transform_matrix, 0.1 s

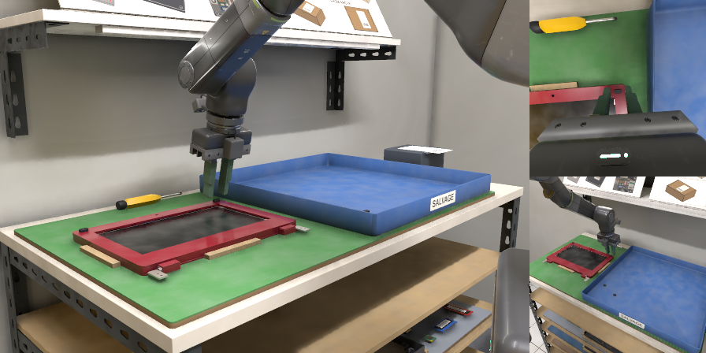R 673 -297 848, 21 -8 -98, -35 -94 0, 26. Base. Camera 179 532 1064, 42 -89 -20, -91 -42 0
matrix: 0.914 -0.349 0.206 0.673 -0.340 -0.937 -0.078 -0.297 0.220 0.001 -0.976 0.848; gripper: 0.026
base: 0.000 0.000 0.000

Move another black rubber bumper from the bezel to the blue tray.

matrix: 0.914 -0.349 0.206 0.674 -0.340 -0.937 -0.078 -0.298 0.220 0.001 -0.976 0.840
